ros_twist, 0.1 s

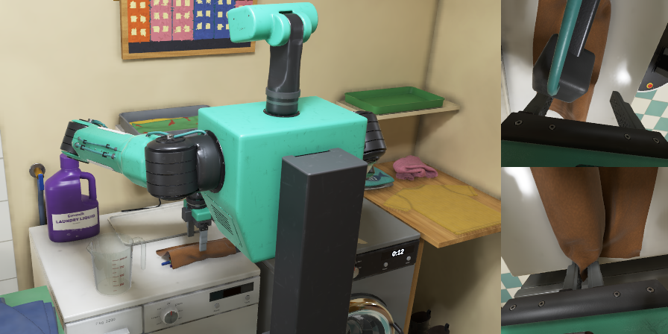R 485 -146 14, 1 0 -100, 100 -1 1, 10. L 481 1 76, 1 -1 -100, -100 2 -1, 85. Base. Camera -1005 691 991, 80 -47 -38, -49 -87 5

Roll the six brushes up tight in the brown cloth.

right_twist: {linear: {x: 0.000, y: 0.000, z: 0.000}, angular: {x: 0.00, y: 0.00, z: 0.00}}
right_gripper: {position: 0.007}
left_twist: {linear: {x: 0.000, y: 0.000, z: 0.000}, angular: {x: 0.00, y: 0.00, z: 0.00}}
left_gripper: {position: 0.085}
cmd_vel: {linear: {x: 0.000, y: 0.000}, angular: {z: 0.00}}
